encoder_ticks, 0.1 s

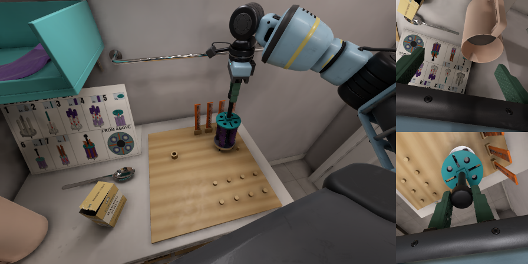R joints 117 47 -80 85 92 -104 152, 551 -311 274, 0 0 -100, 92 -39 0, 30. L joints 87 73 -21 137 -84 114 -123, 356 348 361, 43 1 -90, 0 100 1, 110. Torso joints 445. Base. Camera 167 -30 560, 65 -26 -71, -37 -93 0
3378,2581,1141,3018,3096,868,3778,30,3043,2880,1812,3611,1095,3340,652,110,445,0,0,2048

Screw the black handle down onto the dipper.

3378,2582,1140,3023,3093,871,3782,25,3042,2881,1812,3611,1094,3339,651,110,445,0,0,2048
